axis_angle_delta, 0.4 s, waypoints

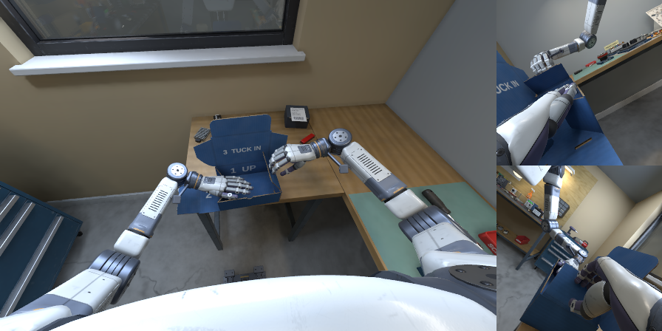R 481 -164 986, -3 56 -83, -4 82 56, 30, tips 14 24 125, 21 69 125, 3 70 125, -12 69 122, -27 72 109. L 446 26 867, -25 -44 -86, 3 89 -46, 28, tips 49 -106 74, 27 -144 96, 5 -154 102, -18 -144 98, -40 -123 85. Base. Head -7 52. Camera 121 -10 1503, 61 -7 -79, -12 -99 0

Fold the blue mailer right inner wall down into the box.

right position: 0.1 1.5 -1.5; rotation: -1.00 -0.06 0.00 18.5; gripper: 3.0; thumb: 0.0 0.0 0.0; index: 0.0 0.1 0.1; middle: 0.1 0.0 0.0; ring: 0.0 0.0 0.0; little: 0.0 0.0 0.0
left position: -0.2 0.3 -1.6; rotation: -0.23 0.96 0.14 0.8; gripper: 3.0; thumb: 0.1 0.2 0.4; index: 0.0 0.0 0.0; middle: -0.1 0.0 0.0; ring: 0.0 0.0 0.0; little: 0.0 0.0 0.0
